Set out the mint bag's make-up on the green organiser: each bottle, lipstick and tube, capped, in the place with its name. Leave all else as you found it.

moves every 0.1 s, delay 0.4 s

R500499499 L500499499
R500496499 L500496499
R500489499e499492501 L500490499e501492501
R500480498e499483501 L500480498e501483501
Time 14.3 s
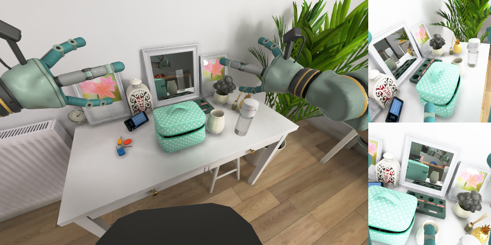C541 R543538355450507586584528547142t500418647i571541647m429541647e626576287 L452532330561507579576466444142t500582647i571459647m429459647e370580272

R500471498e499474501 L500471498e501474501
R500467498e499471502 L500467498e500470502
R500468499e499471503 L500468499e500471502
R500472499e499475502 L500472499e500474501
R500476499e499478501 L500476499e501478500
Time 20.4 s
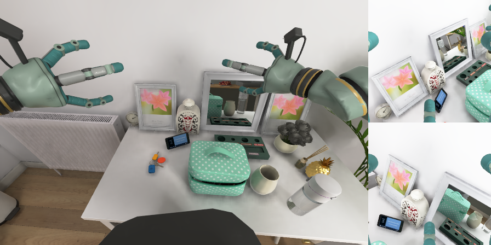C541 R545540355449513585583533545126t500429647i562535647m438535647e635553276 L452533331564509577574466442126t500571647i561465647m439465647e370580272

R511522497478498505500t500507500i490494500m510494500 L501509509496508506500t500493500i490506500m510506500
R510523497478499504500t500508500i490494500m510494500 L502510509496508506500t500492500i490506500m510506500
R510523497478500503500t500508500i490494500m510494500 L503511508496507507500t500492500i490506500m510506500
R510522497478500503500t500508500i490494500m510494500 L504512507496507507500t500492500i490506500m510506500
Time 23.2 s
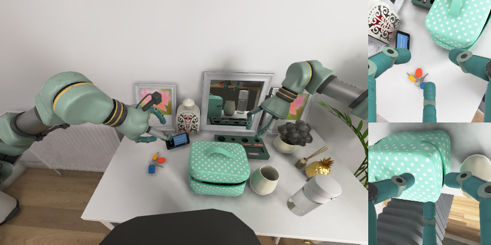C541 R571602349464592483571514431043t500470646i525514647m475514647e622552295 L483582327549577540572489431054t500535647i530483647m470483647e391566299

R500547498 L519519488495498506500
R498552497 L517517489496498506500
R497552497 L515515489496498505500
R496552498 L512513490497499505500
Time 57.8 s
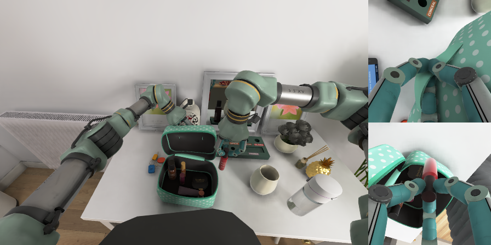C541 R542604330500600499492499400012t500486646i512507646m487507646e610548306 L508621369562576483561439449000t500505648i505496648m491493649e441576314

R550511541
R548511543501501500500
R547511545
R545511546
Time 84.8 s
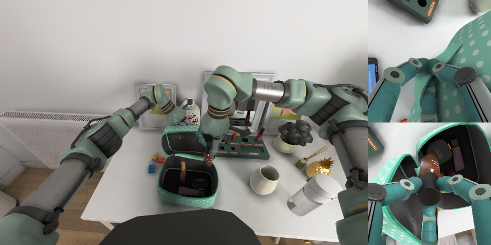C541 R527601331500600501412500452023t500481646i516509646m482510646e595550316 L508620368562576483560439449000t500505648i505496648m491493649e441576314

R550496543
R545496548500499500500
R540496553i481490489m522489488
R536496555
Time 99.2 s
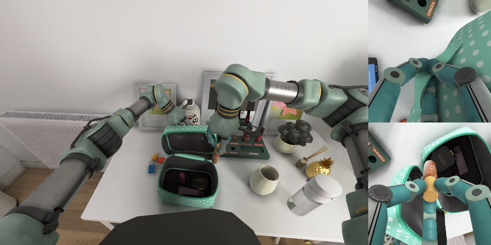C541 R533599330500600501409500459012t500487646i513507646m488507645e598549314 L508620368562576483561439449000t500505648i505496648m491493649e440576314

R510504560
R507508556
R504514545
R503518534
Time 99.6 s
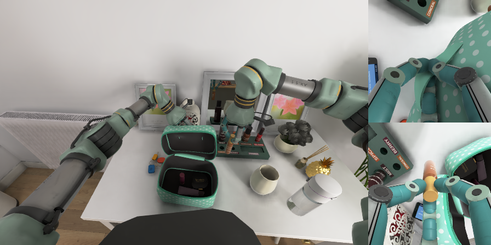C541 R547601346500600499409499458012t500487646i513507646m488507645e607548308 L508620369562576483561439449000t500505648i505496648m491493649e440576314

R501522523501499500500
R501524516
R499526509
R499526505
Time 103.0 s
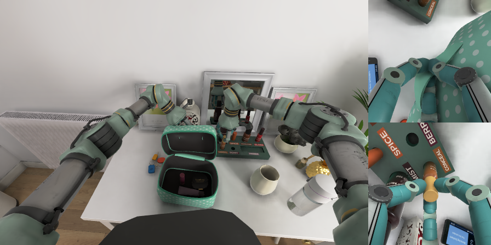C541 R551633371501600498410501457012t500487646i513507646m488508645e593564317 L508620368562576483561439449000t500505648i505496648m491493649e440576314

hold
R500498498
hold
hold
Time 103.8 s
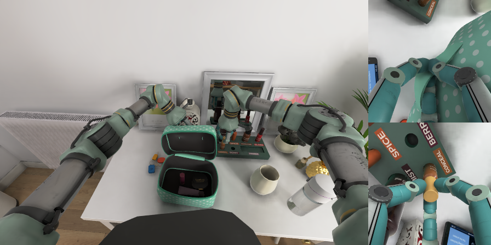C541 R551635372501600498410500457012t500487646i513507646m488508645e593566317 L508620368562576483561439449000t500505648i505496648m491493649e440576314

Rt500501500i499500500m501500500
Rt500498500i501501500m499501500
Rt500497500i502501500m498501500
Rt500496499i503501499m497502499
Rt500495500i504502500m495502500
Rt500495500
Rt500496501
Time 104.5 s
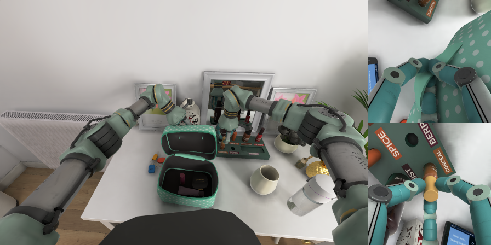C541 R551634372501600498410501457016t500485646i515509647m486509646e593566317 L508620368562576483561439449000t500505648i505496648m491493649e440576314

R499493498i501501500
R499482498
R499468499
R499457499
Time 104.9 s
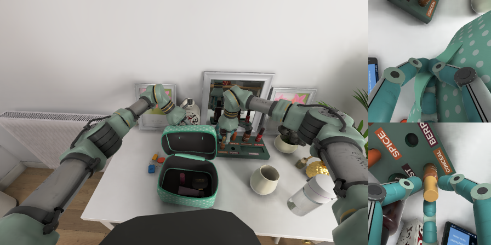C541 R551635372501600498410501457026t500479646i519510647m482511646e593566317 L508620368562576483561439449000t500505648i505496648m491493649e440576314

R499451495t500499500i501501500m499501500
R500449488
R501459474500499500500
R502475457500497500500
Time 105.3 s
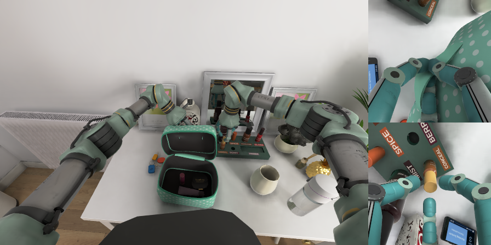C541 R550628372501600498410501457028t500478647i519511646m481511646e593563317 L508620368562576483561439449000t500505648i505496648m491493649e440576314

R502492443500496500500
R502502436500496500500
R501507434500496500500
R499509434500496500500
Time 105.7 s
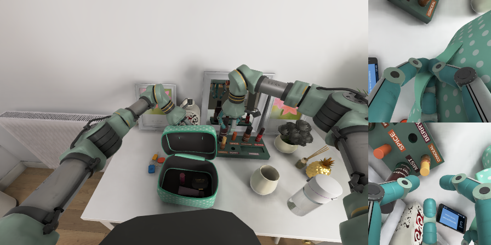C541 R551612366501600499410501456030t500477647i520512646m480511646e597553315 L508620368562576483560439449000t500505648i505496648m491493649e440576314

R493509436499496501500
R484511438499495501500
R471512446499495501500
R457513457500494500500
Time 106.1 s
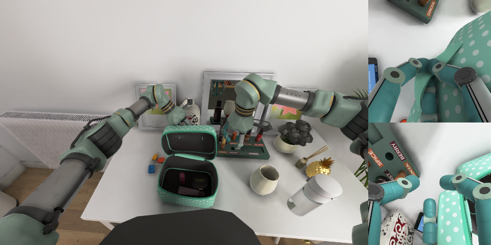C541 R552613345502600500412501452030t500477647i520512646m480512646e609554308 L508620368562576483561439449000t500505648i505496648m491493649e440576314

R446512473500494500500
R439511488500494500500
R436509500500495501500
R435508507500496501500
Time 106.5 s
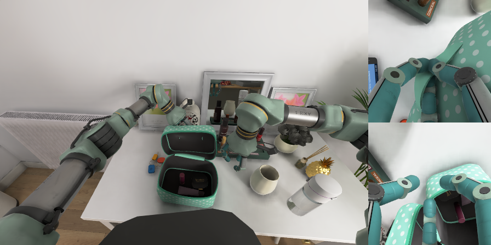C541 R543618323501600500416501446030t500477647i520512646m480512646e610559306 L508620369562576483561439449000t500505648i505496648m491493649e440576315

R436508510500496501500
R437508510500496500500
R444511509
R454516507501497501500
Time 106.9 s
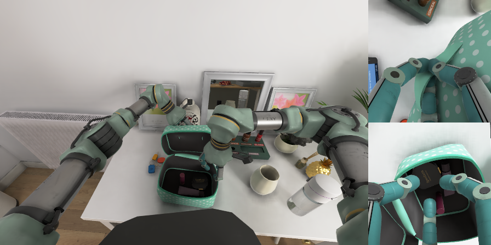C541 R524621320501600500419501441030t500477647i520512646m480512646e596563315 L508620368562576483561439449000t500505648i505496648m491493649e441576314

R469521505501498501500
R484522502
R494518500
hold
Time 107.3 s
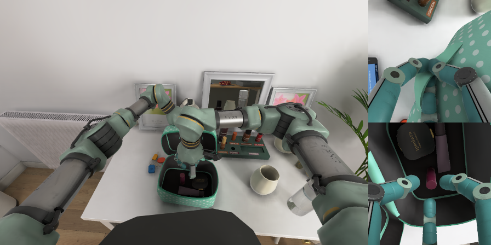C541 R503625324501600500422500438030t500477647i520512646m480512646e575566323 L508620368562576483560439449000t500505648i505496648m491493649e441576314

hold
hold
hold
hold
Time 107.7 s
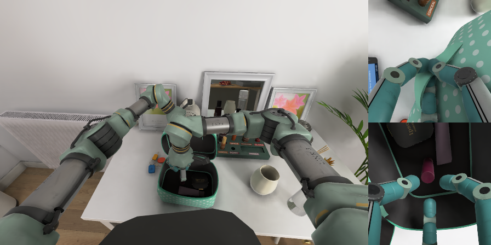C541 R497633325500600500423500436030t500477647i520512646m480512646e567572324 L508620368562576483560439449000t500505648i505496648m491493649e441576314

hold
R501499499
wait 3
R501506500
R502513500
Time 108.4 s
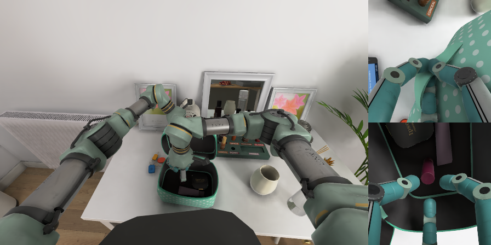C541 R497633325500600500423500436030t500477647i520512646m480512646e567572324 L508620368562576483560439449000t500505648i505496648m491493649e441576314

R502519500
R502518500500500500500
R501516500
R501513499
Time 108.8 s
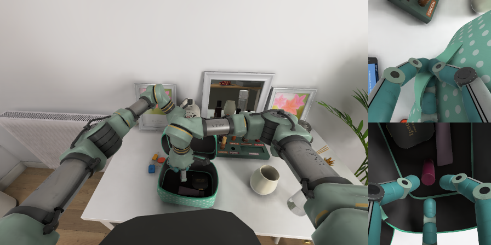C541 R497634325500600500423500436030t500477647i520512646m480512646e567572324 L508620368562576483560439449000t500505648i505496648m491493649e441576314

R500508499
hold
hold
Rt500504500i497498500m502498500
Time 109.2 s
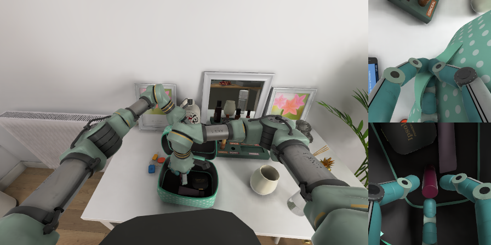C541 R498641326500600500423500436030t500477647i520512646m480512646e568576323 L508620368562576483560439449000t500505648i505496648m491493649e441576314

Rt500505500i496498500m503498500
Rt500505500i496498500
Rt500505500i496498500m503498500
Rt500505500i496497500m503498500
Rt500505500i496497500m503498500
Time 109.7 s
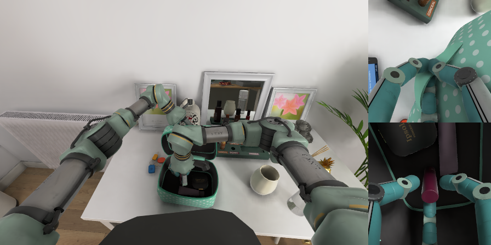C541 R498643326500600500423500436029t500478647i520511646m480511646e568578322 L508620368562576483560439449000t500505648i505496648m491493649e441576314

Rt500501500i499499500m501500500
Rt500506497i492495496m508495496
Rt500512493i484491490m516491491
Rt500516491i480488487m520488488
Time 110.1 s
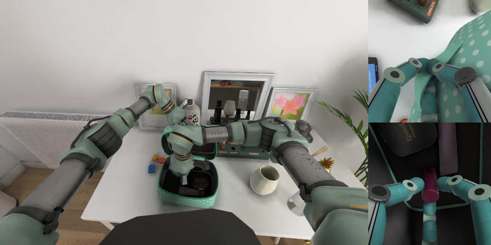C541 R498643326500600500423500436019t500484647i515509647m484509647e568578322 L508620368562576483560439449000t500505648i505496648m491493649e441576314

hold
Ri481490488
Rm519489488
hold
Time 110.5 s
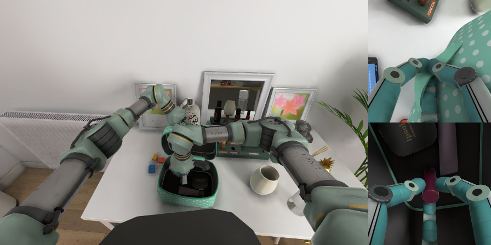C541 R498643326500600500423500436016t500486646i514508646m485509646e568578322 L508620368562576483560439449000t500505648i505496648m491493649e441576314

R500497499
R500488499
R500476499
R500464499
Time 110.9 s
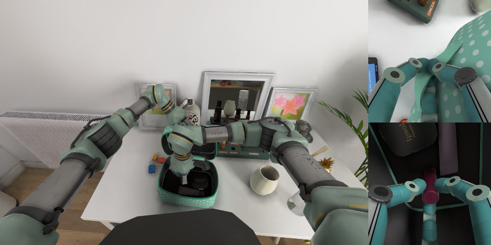C541 R498643326500600500423500436015t500486646i513508646m485509646e568578322 L508620368562576483560439449000t500505648i505496648m491493649e441576314

R499457498
R499453499
R500452499
R504453498
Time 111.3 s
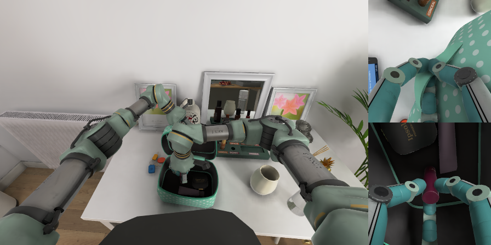C541 R498639326500600500423500437015t500486646i513508646m485509646e568576323 L508620368562576483560439449000t500505648i505496648m491493649e441576314

R511455497
R523461496500501500500
R535470495500502500500
R549485493500503500500
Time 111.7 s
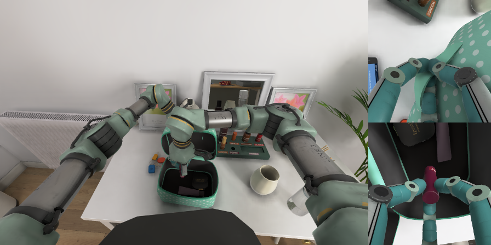C541 R498624326500600500423500436015t500486646i513508646m485509646e568566325 L508620368562576483560439449000t500505648i505496648m491493649e441576314

R558498492500504500500
R564508491499504500500
R564512493499504499500
R563515499499504499500
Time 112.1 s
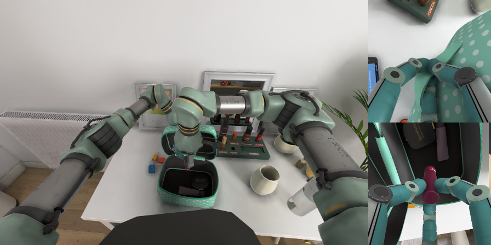C541 R507609325500600501422500438015t500486646i513508646m485509646e579555323 L508620368562576483560439449000t500505648i505496648m491493649e441576314

R561515507500504499500
R558516518500504500500
R552516529500504500500
R544517541500505499500
